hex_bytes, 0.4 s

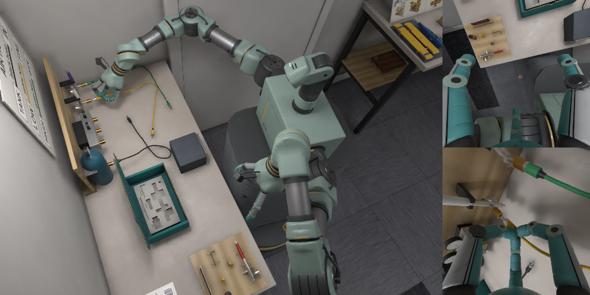R -428 1086 799, -57 78 -26, 71 63 32, 1, tips 0 -6 130, 8 4 134, -9 4 133. L 152 834 307, -16 99 -5, -66 -7 75, 142, tips 0 82 147, 71 -41 147, -71 -41 147. Base. Camera 1166, 5 88 47, 100 -6 0

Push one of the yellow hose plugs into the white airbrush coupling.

7F27A0834800800800FFF800800800800800800800800800800800800800800800000800800800800800800800800800800800800
